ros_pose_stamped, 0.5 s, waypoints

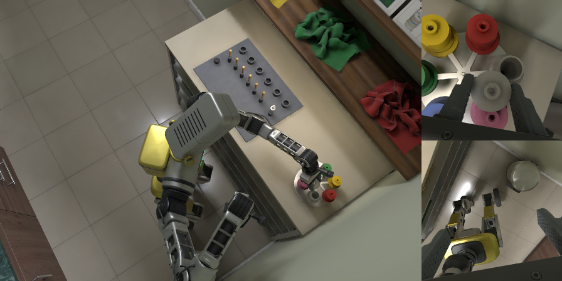R 280 -188 473, 0 0 -100, 0 -100 0, 110. L 626 77 139, 44 -25 -86, -51 -86 -1, 46. Base. Camera 218 -345 1666, -7 32 -95, 97 24 1
right_pose: {position: {x: 0.2801, y: -0.1885, z: 0.4734}, orientation: {x: 1.000, y: 0.000, z: 0.000, w: 0.000}}
right_gripper: {position: 0.1100}
left_pose: {position: {x: 0.6260, y: 0.0767, z: 0.1388}, orientation: {x: 0.931, y: -0.255, z: 0.252, w: 0.066}}
left_gripper: {position: 0.0461}
base: {forward: 0.0000, left: 0.0000, turn_left: 0.000}

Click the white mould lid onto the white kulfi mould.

right_pose: {position: {x: 0.2798, y: -0.1884, z: 0.4732}, orientation: {x: 1.000, y: 0.000, z: 0.000, w: 0.000}}
left_pose: {position: {x: 0.6463, y: 0.0353, z: 0.1138}, orientation: {x: 0.932, y: -0.252, z: 0.254, w: 0.066}}
left_gripper: {position: 0.0330}
base: {forward: -0.0005, left: 0.0000, turn_left: 0.000}
